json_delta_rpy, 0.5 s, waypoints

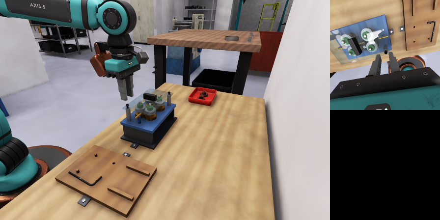R 661 141 174, 0 0 -100, -11 -99 0, 23. Camera 952 -309 412, -29 82 -49, 94 33 0

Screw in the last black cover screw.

{"arm": {"position": {"x": -1.9, "y": -3.2, "z": -28.5}, "rotation": {"roll": -0.5, "pitch": 0.1, "yaw": 6.3}}}
